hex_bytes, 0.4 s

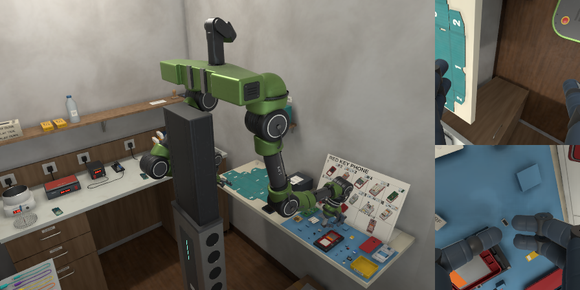R 523 1003 1176, 26 96 13, 91 -28 29, 10, tips 0 -14 129, 12 13 131, -12 13 131. L -35 921 1393, 34 89 30, -66 45 -59, 126, tips 0 75 145, 12 -74 147, -12 -74 147. Base. Camera 1931, -2 41 91, 100 6 0

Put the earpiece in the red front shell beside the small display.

7EC7F17FB9E871DD9AEBA800800800800800800800800800800800800800800800000800800800800800800800800800800800800
